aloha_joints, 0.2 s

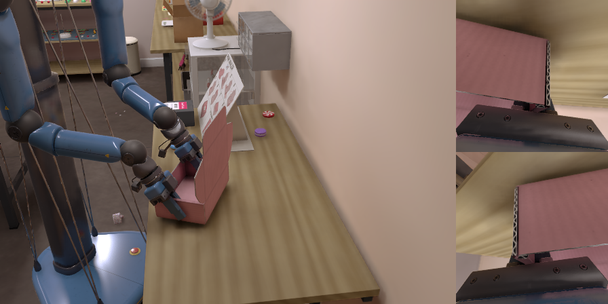R joints -16 -6 92 -5 -49 9, 509 -113 801, 58 9 -81, -15 99 0, 14. L joints -25 -10 96 -24 -56 42, 471 115 805, 59 9 -80, -15 99 0, 14. Torso joints 746. Base. Camera 1057 -952 1569, -37 79 -50, 91 42 -1
[-0.437, -0.179, 1.671, -0.412, -0.978, 0.734, 0.14, -0.272, -0.110, 1.597, -0.094, -0.860, 0.156, 0.14, 0.746, 0.000, 0.000, 0.000]

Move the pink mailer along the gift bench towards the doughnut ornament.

[-0.405, -0.215, 1.691, -0.421, -0.965, 0.730, 0.12, -0.327, -0.124, 1.592, -0.132, -0.841, 0.202, 0.11, 0.746, 0.000, 0.000, 0.000]
